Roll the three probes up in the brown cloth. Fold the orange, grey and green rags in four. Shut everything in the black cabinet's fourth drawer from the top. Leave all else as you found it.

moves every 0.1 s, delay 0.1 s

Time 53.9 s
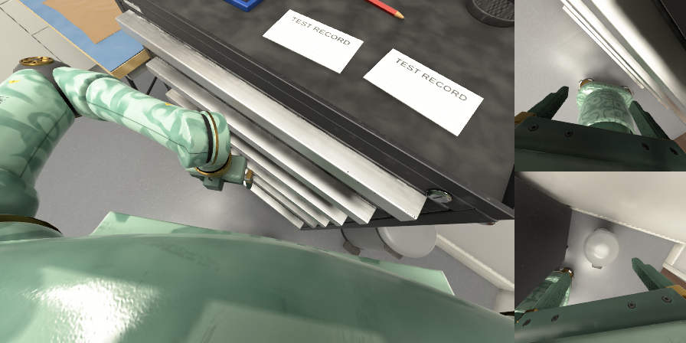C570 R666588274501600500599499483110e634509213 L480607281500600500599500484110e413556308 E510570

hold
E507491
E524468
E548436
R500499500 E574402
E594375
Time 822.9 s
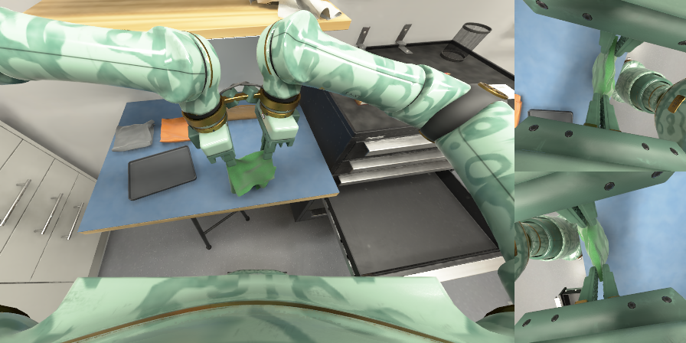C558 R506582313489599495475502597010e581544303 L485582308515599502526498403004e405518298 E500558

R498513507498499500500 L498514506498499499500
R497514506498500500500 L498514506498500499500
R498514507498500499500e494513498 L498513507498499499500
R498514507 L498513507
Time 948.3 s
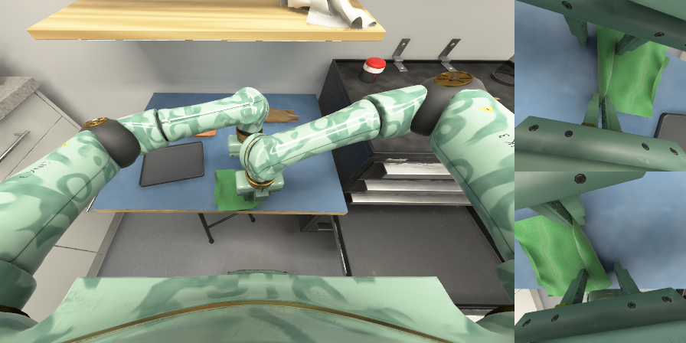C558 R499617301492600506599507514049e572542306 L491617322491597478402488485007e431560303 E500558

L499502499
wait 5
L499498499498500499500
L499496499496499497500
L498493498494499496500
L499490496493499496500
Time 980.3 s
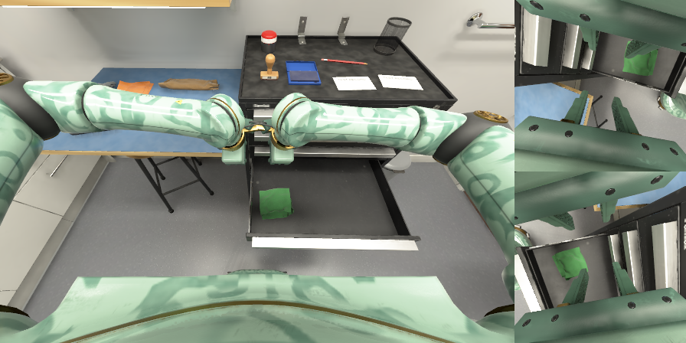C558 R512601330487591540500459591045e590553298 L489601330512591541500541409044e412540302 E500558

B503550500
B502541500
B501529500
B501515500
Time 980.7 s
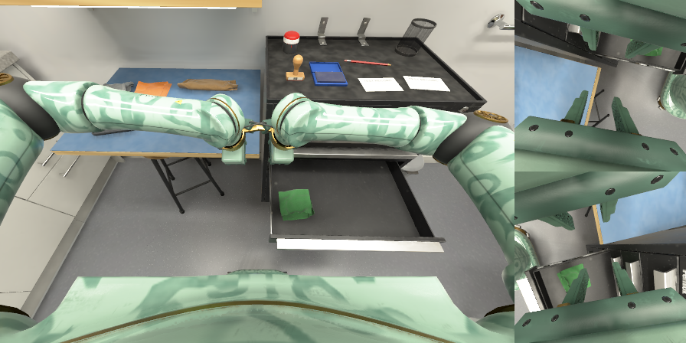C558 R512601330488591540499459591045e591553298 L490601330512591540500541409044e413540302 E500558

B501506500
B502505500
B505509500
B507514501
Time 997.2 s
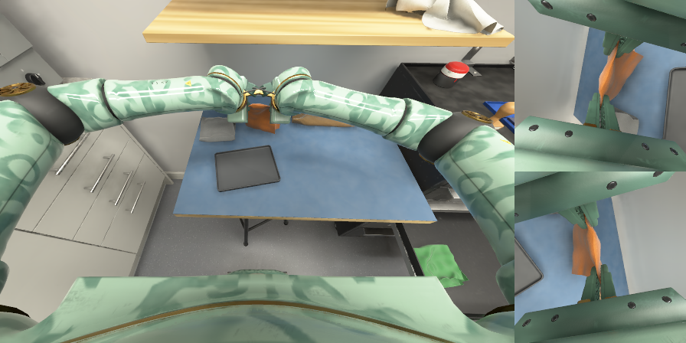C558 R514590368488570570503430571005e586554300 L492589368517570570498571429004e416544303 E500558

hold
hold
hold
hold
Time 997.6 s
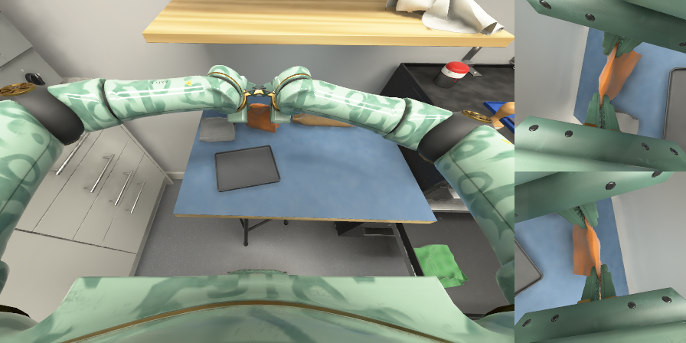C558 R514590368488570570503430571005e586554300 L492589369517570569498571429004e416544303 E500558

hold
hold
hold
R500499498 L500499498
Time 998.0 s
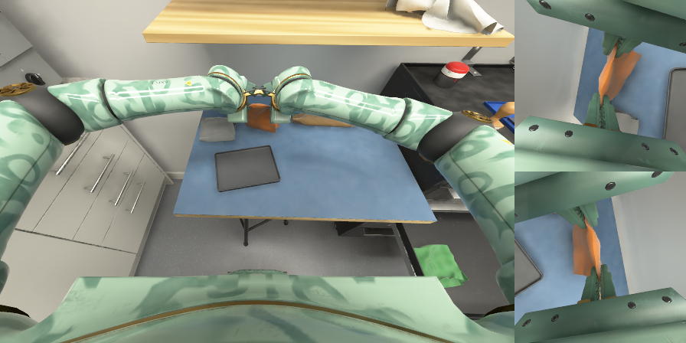C558 R514590368488570570503430571005e586554300 L492589368517570569498571429004e416544303 E500558

R500495494 L499495494
R499491488499499499500 L498491488499500501500
R498485481498499499500 L498487480497499501500
R498483475497499500500 L498485475496499501500
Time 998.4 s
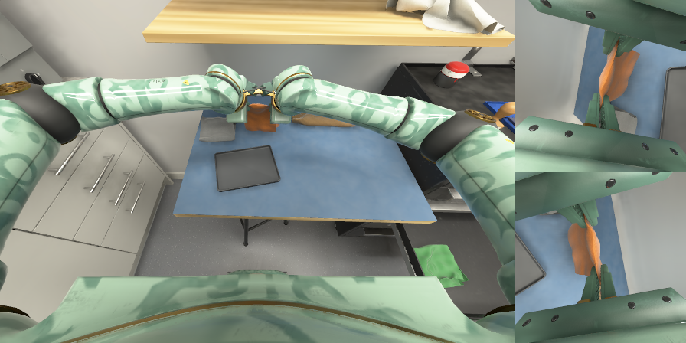C558 R514588365488571570502430571005e587553300 L491588366517570569498570429004e415543303 E500558

R499487473494499500500e505487501 L497487473494499501500
R499491473492499500500 L498492472492499501500
R499495472489499500500 L498495471489499500500
R499496472487499499500 L498496471487499500500
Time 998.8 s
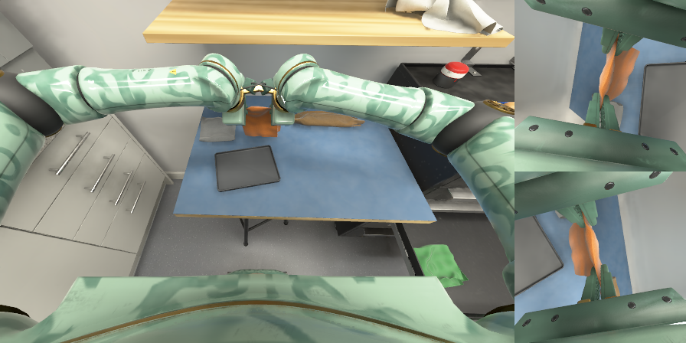C558 R513583355487576564501435576005e589549300 L490583355515576563498564424004e412538302 E500558

R499497472486500499500 L499496472486499500500
R498497471486500500500 L499497471486499501500
R499499472486499500500 L499499471486499501500
R499500473486499500500 L499500473486499500500
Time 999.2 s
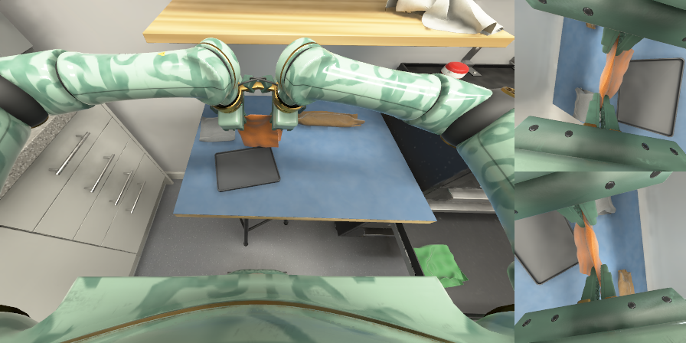C558 R512581343487586549501451587005e589544301 L490581343515586548499549413004e411533302 E500558

R499500474486500500500 L499500475486500500500
R499500475486500500500 L499500475486500500500
R500501476486500499500 L499500476486500500500
R500501477485500499500 L500500477485500501500
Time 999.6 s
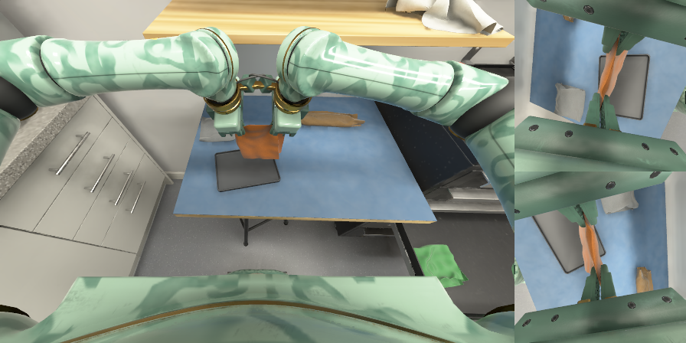C558 R512581332486594531500469595005e589540301 L489582332514594531500531405004e411530302 E500558

R500500478486500500500 L500501478486500501500
R500500480487500500500 L500501479487500500500
R500500484489500500500 L500500483489500500500
R500500488491500500500 L499499488491500500500
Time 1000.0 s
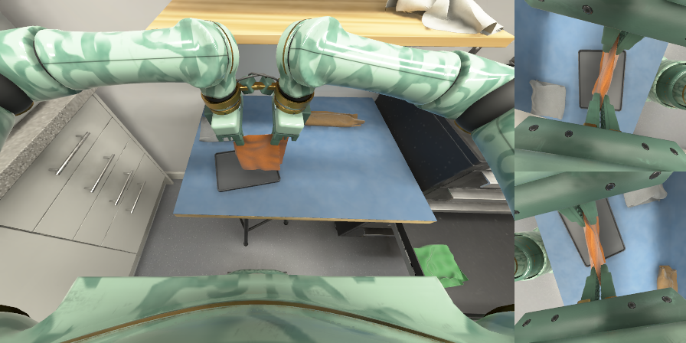C558 R512582323486598512500488599005e589537302 L489582323514598511499512401004e411528302 E500558

R500500493
L500499498
hold
hold
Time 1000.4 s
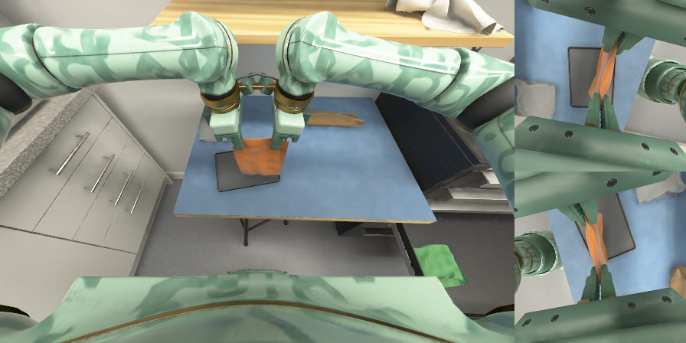C558 R512582320486599504500496600005e589537302 L489582320514599503499504400004e411528302 E500558

L500500500
hold
hold
hold
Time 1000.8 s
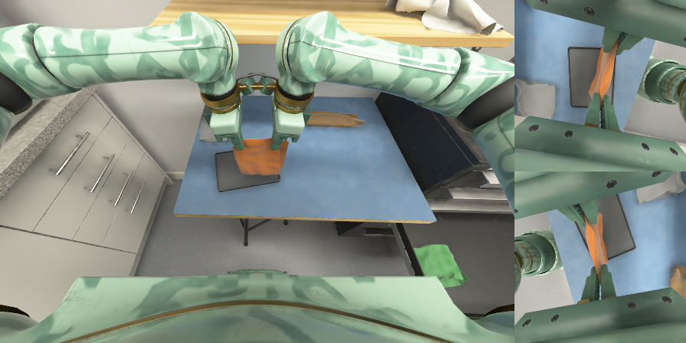C558 R512582320486599504500496600005e589537302 L489582320514599504499504400004e411528302 E500558

hold
hold
hold
hold
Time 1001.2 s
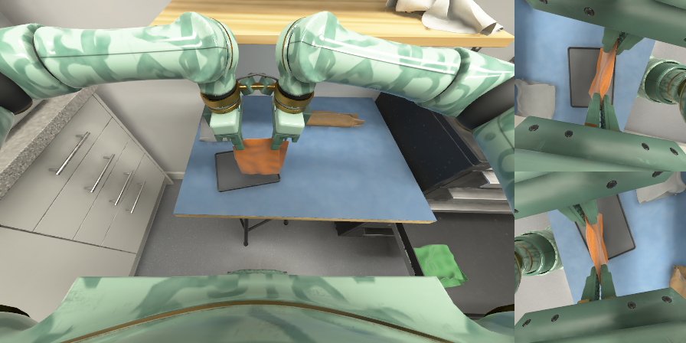C558 R512582320486599504500496600005e589537302 L489582320514599504499504400004e411528302 E500558

hold
hold
hold
hold
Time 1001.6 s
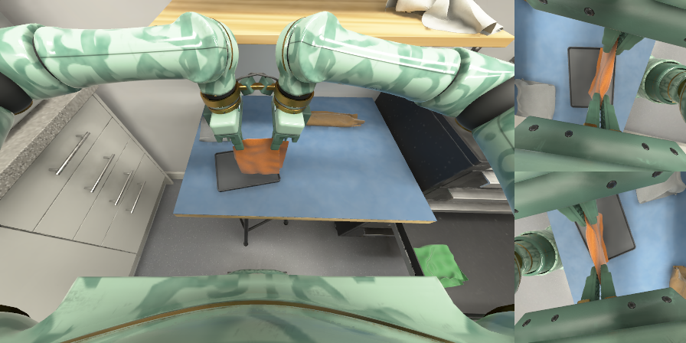C558 R512582320486599504500496600005e589537302 L489582320514599504499504400004e411528302 E500558

B499498500
B497495500
B495490500
B492485500
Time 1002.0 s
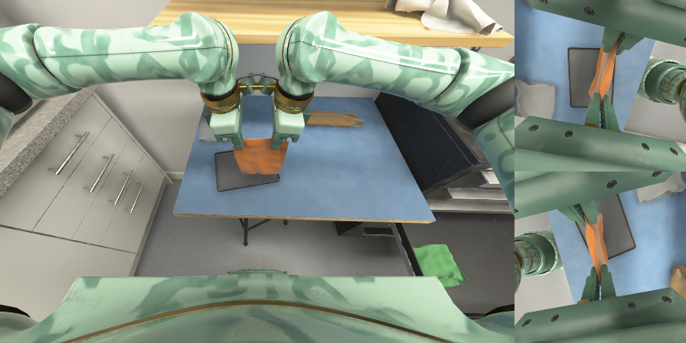C558 R512582320486599504500496600005e589537301 L489582320514599504499504400004e412528302 E500558

B489479500
R501499499 B487475500
B485470501
B483466501
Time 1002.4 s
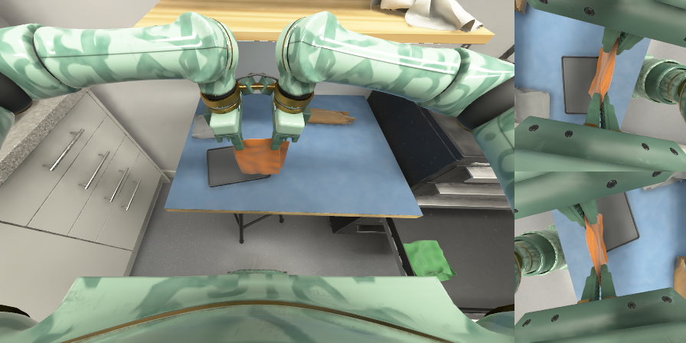C558 R512582320486599504500496600005e589537302 L489582320514599504499504400004e412528302 E500558

B481463501
B479460500
B477457500
B476453501
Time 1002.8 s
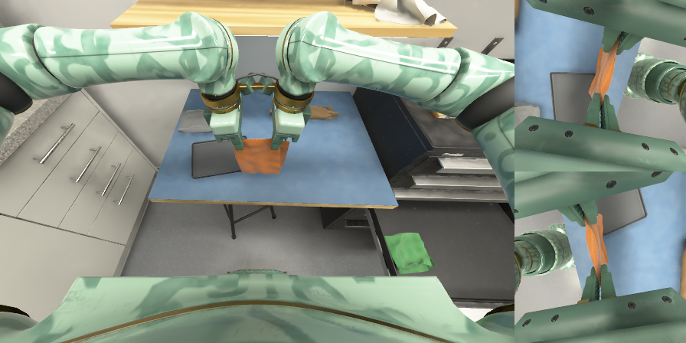C558 R512582320486599504500496600005e589537302 L489582320514599504499504400004e411528302 E500558

B475452501
B474449501
B474450500
B473448500
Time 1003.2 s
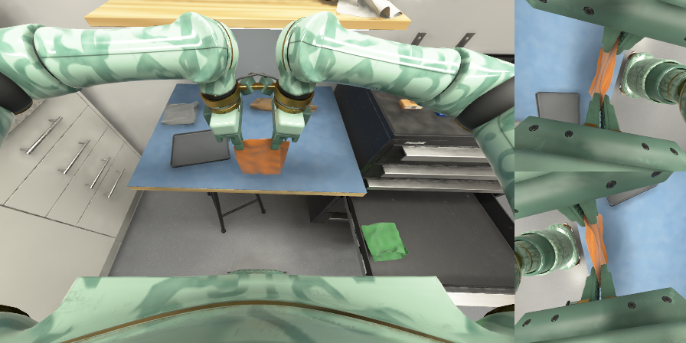C558 R512582320486599504500496600005e589537302 L489582320514599504499504400004e411528302 E500558

B473449501
B474449501
B474450500
B475452500
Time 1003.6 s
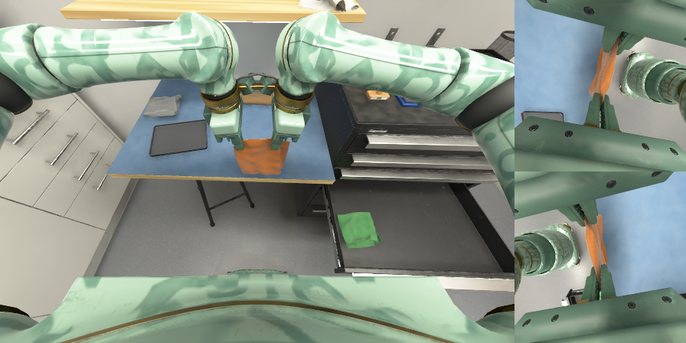C558 R512582320486599504500496600005e589537302 L489582320514599504499504400004e411528302 E500558

B476454501
B478457501
B479459501
B481463500
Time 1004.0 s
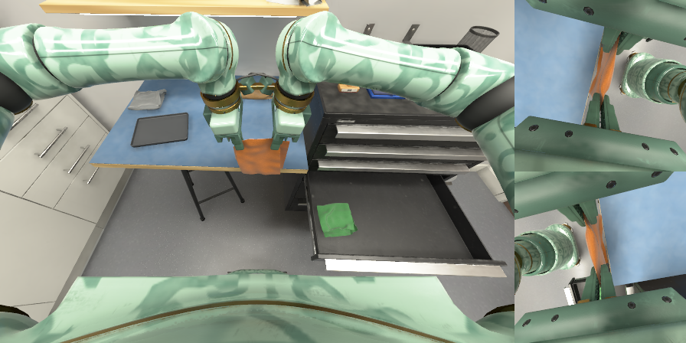C558 R512582320486599504500496600005e589537302 L489582320514599504499504400004e411528302 E500558

B482466500
B484470500
B487475500
B490480501
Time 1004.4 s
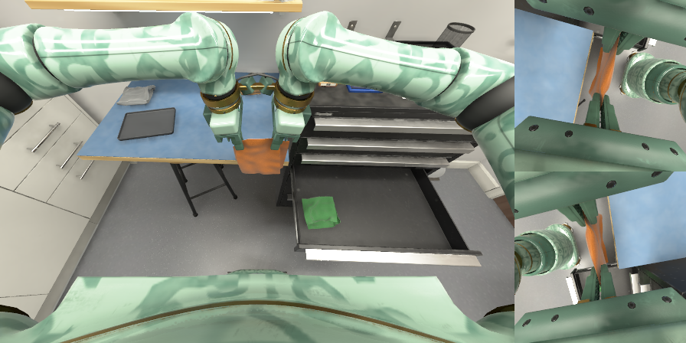C558 R512582320486599504500496600005e588537302 L489582320514599504499504400004e411528302 E500558

B492484501
B495489500
B497494500
B499497500
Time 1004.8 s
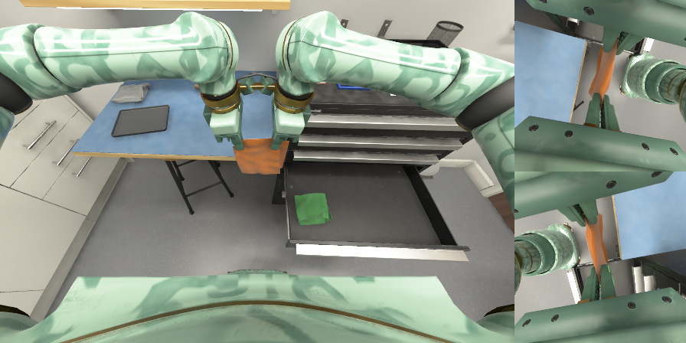C558 R512582320486599504500496600005e589537302 L489582320514599504499504400004e411528302 E500558

B500493500
B500484500
B500476500
B500469500
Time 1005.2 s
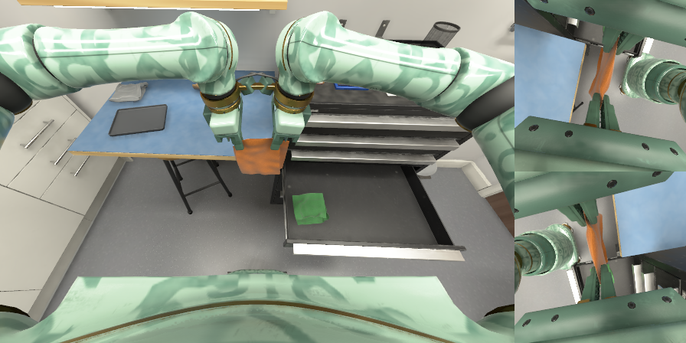C558 R512582320487599504500496600005e590537302 L489582320514599504499504400004e412528302 E500558

B499462500
B499455500
B499450500
B499444500
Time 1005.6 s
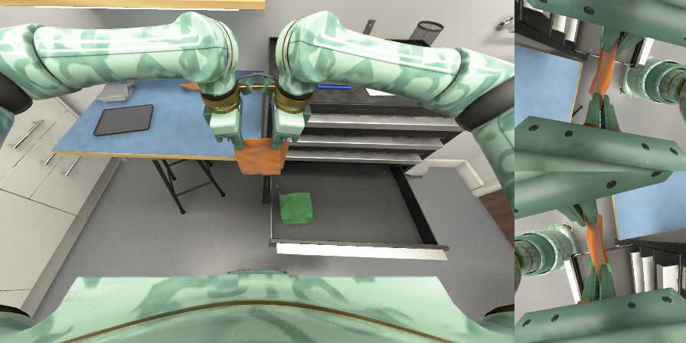C558 R512582320486599504500496600005e589537302 L489582320514599504499504400004e412528302 E500558

B499440500
B499439500
B499438500
B500437500
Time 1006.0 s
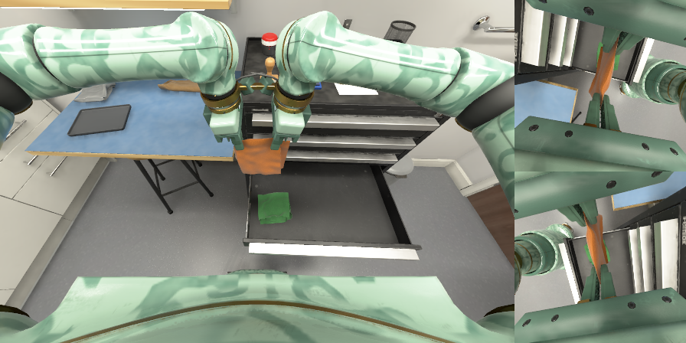C558 R512582320486599504500496600005e589537302 L489582320514599504499504400004e411528302 E500558

B500437500
B499438500
B499441500
B499446500
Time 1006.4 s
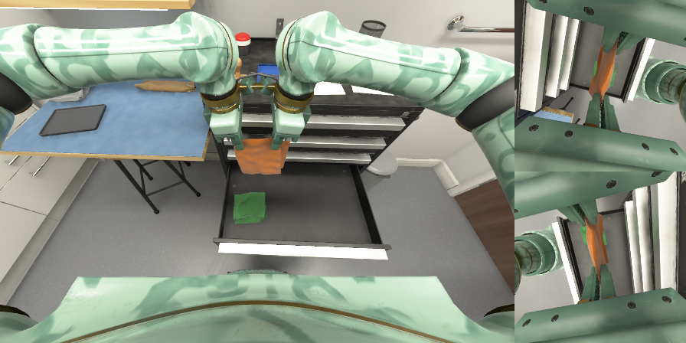C558 R512582320486599504500496600005e589537301 L489582320514599504499504400004e411528302 E500558

B499451500
B499456501
B500463500
B500470500
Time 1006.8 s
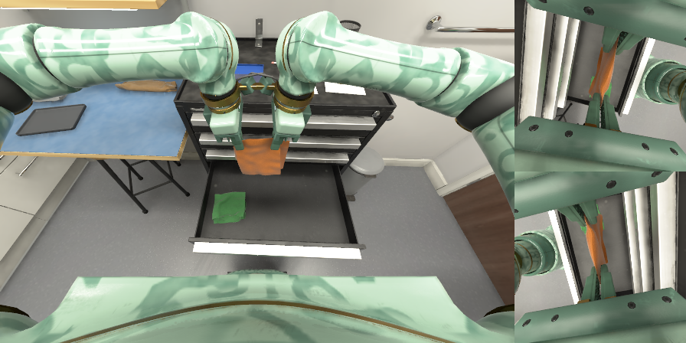C558 R512582320486599504500496600005e588537302 L489582320514599504499504400004e411528302 E500558

B500478500
B500486500
hold
hold
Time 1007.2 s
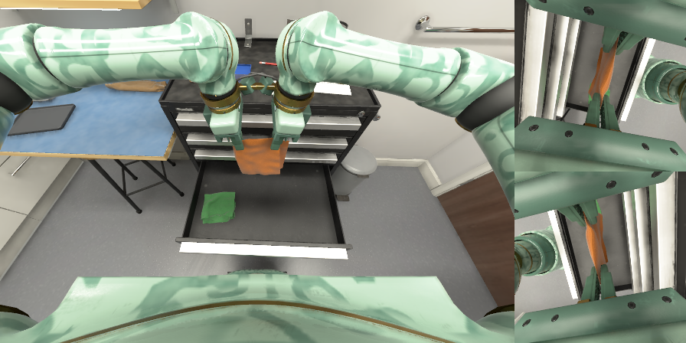C558 R512582320486599504500496600005e588537302 L489582320514599504499504400004e411528302 E500558

hold
hold
R501506495 L501506495
R500513490 L500513490
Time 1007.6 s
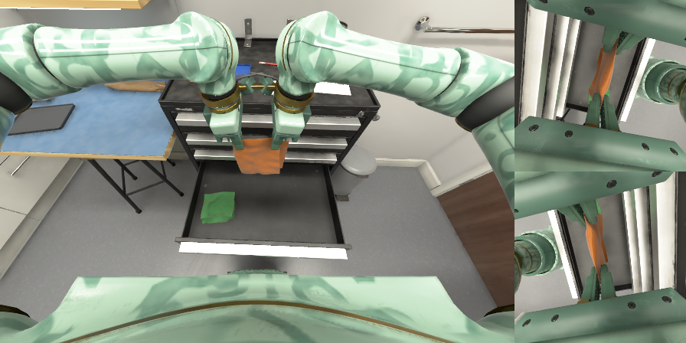C558 R512582320486599504500496600005e589537302 L489582320514599504499504400004e411528302 E500558

R500522484499501500500 L500522485499501500500
R500527481498501500500 L500528482
R501530480498501500500 L501530481498501500500
R500531480 L501531480
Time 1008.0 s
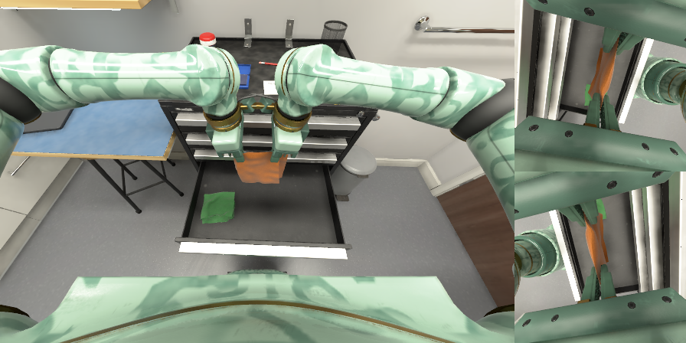C558 R512590314486599503501497600005e590542301 L489591315514599503499503400004e411533302 E500558

R500531480499501500500 L500531481
R501532480 L500532481499501499500
R501531482499501500500 L500531481498501499500
R500531482498501501500e502526491 L500532482498501500500
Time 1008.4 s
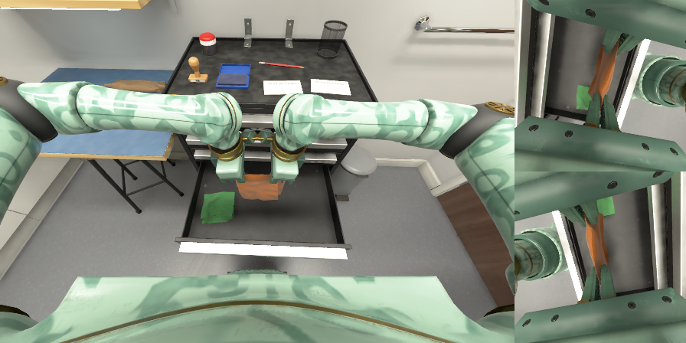C558 R512604306487599501502499600005e591551299 L489604307514599501498501400004e410542301 E500558

R500532481498501501500e501527490 L500532482498500500500
R501533481498501500500e501526490 L501532481498500500500
R501532481497500500500 L501532481498500500500
R500532482497500500500 L500533482497501500500
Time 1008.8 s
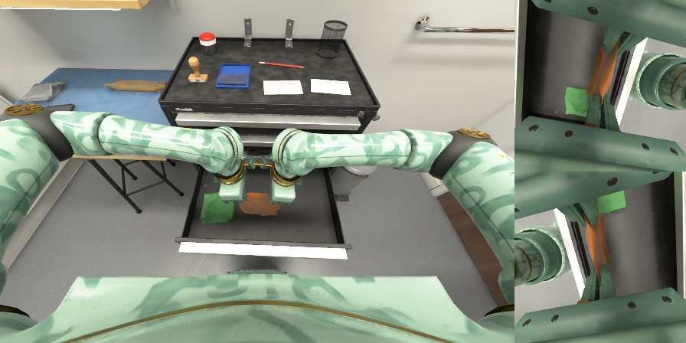C558 R512618298486599499504502600005e591562295 L489618299514599498497498400004e411552300 E500558

R500532483498500500500 L500532484497501500500
R500533484498500500500 L500533485497500500500
R500534486497501500500 L500534486497500500500
R500533489497501501500 L500533488497500500500
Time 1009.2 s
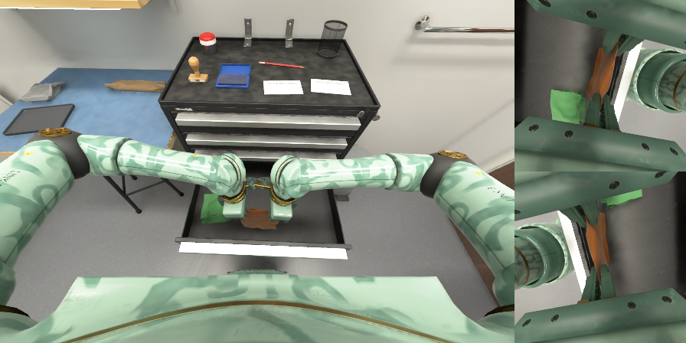C558 R512632291486599495504506600005e591571290 L490632292514599493496494400004e412562297 E500558

R500528492497500501500 L500528492498500500500
R501520495498500500500 L501520495498500500500
R500510498499500500500 L500510497
R500503499
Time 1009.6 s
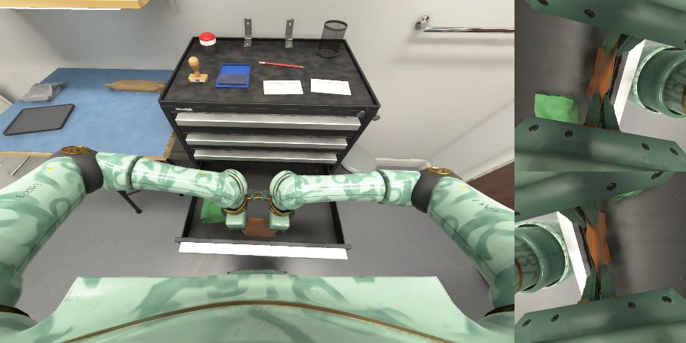C558 R512644287486599490504510599005e590578286 L490644289513599489496490401004e413570293 E500558

hold
L500500500
hold
hold
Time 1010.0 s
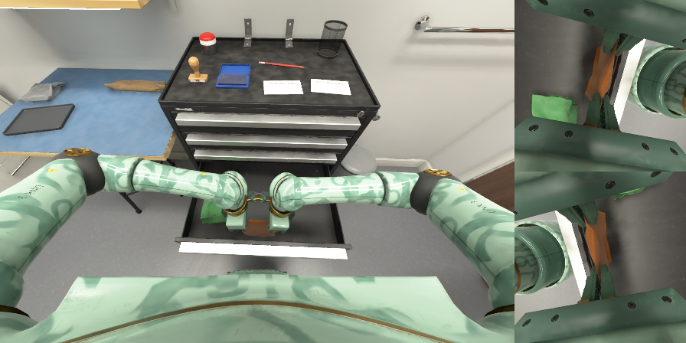C558 R512645287486599490504510599005e590578285 L490645288513598489496490401004e413570293 E500558

hold
hold
hold
hold
